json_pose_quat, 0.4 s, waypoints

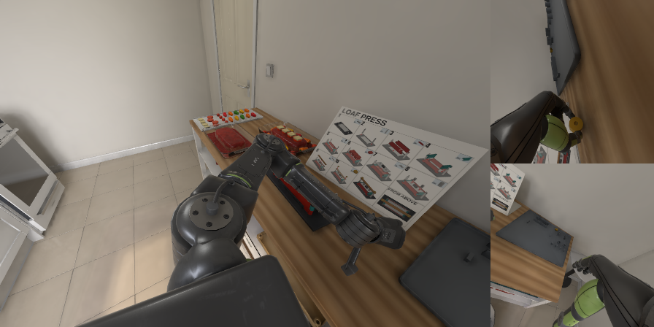R 281 -287 365, 0 0 -100, 100 0 0, 96, tips 15 -12 123, 21 106 124, 4 106 125, -12 107 122, -28 104 102. L 526 219 21, 54 54 -64, -70 71 1, 12, tips 15 -28 124, 15 -67 125, 6 -44 66, -9 -40 59, -21 -40 53. Base. Head 71 37. Camera 50 81 499, 26 75 -60, 94 -33 0
{"right": {"position": [0.281, -0.287, 0.365], "rotation": [0.001, -0.707, -0.707, 0.001], "gripper": 0.096, "thumb": [0.015, -0.012, 0.123], "index": [0.021, 0.106, 0.124], "middle": [0.004, 0.106, 0.125], "ring": [-0.012, 0.107, 0.122], "little": [-0.028, 0.104, 0.102]}, "left": {"position": [0.526, 0.219, 0.021], "rotation": [0.390, -0.343, 0.839, 0.164], "gripper": 0.012, "thumb": [0.015, -0.028, 0.124], "index": [0.015, -0.067, 0.125], "middle": [0.006, -0.044, 0.066], "ring": [-0.009, -0.040, 0.059], "little": [-0.021, -0.040, 0.053]}, "base": [0.000, 0.000, 0.000], "head": [1.237, 0.649]}

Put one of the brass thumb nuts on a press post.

{"right": {"position": [0.281, -0.286, 0.365], "rotation": [0.000, -0.707, -0.707, 0.001], "ring": [-0.013, 0.107, 0.122]}, "left": {"position": [0.529, 0.220, 0.027], "rotation": [0.345, -0.351, 0.858, 0.144], "gripper": 0.000, "thumb": [0.016, -0.042, 0.121], "index": [0.017, -0.054, 0.121], "middle": [0.006, -0.045, 0.063], "ring": [-0.010, -0.041, 0.057], "little": [-0.021, -0.040, 0.052]}, "base": [0.000, 0.000, -0.001]}
